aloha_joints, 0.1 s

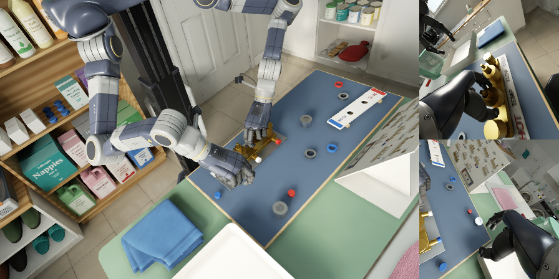R joints 46 48 -62 93 51 -76 -9, 542 -170 189, 0 0 -100, 82 57 0, 52, tips 15 13 124, 24 80 125, 6 80 126, -10 40 66, -21 39 60. L joints 46 64 -108 97 75 -42 -22, 414 43 82, -1 0 -100, -29 96 0, 53, tips 15 -13 124, 24 -80 125, 6 -81 125, -10 -40 66, -21 -39 60. Torso joints 706. Base. Camera 894 -388 780, -62 33 -71, 64 74 -22
[0.795, 1.111, -1.888, 1.687, 1.301, -0.725, -0.382, 0.55, 0.015, -0.013, 0.124, 0.024, -0.080, 0.125, 0.006, -0.081, 0.125, -0.010, -0.040, 0.066, -0.021, -0.039, 0.060, 0.807, 0.838, -1.075, 1.618, 0.887, -1.327, -0.149, 0.54, 0.015, 0.013, 0.124, 0.024, 0.080, 0.125, 0.006, 0.080, 0.126, -0.010, 0.040, 0.066, -0.021, 0.039, 0.060, 0.706, 0.000, 0.000, 0.000]

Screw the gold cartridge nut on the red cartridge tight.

[0.793, 1.107, -1.892, 1.682, 1.298, -0.723, -0.387, 0.54, 0.015, -0.013, 0.124, 0.024, -0.080, 0.125, 0.006, -0.081, 0.125, -0.010, -0.041, 0.065, -0.021, -0.039, 0.059, 0.808, 0.838, -1.075, 1.619, 0.886, -1.327, -0.148, 0.54, 0.016, 0.013, 0.125, 0.024, 0.080, 0.125, 0.006, 0.080, 0.126, -0.010, 0.041, 0.066, -0.021, 0.039, 0.060, 0.706, 0.000, 0.000, 0.000]
